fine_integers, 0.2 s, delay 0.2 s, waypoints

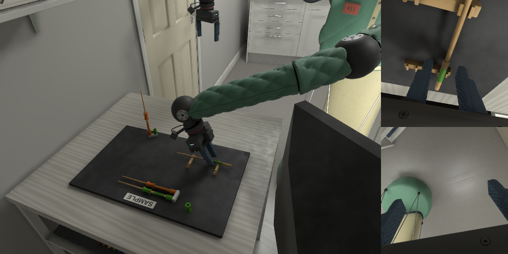R 511 -535 1098, 0 0 -100, 0 -100 0, 110. L 924 -87 862, -19 37 -91, -89 -45 0, 31. Base. Camera 1372 388 1492, -49 -64 -60, -76 64 -6
51139,-53539,109841,-31387,7,34,11000,92437,-8669,86221,-24457,15002,5421,3130,0,0,0

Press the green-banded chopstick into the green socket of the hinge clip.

51117,-53508,109876,-31399,2,16,11000,92437,-8669,85021,-24448,15004,5404,3130,16,51,0
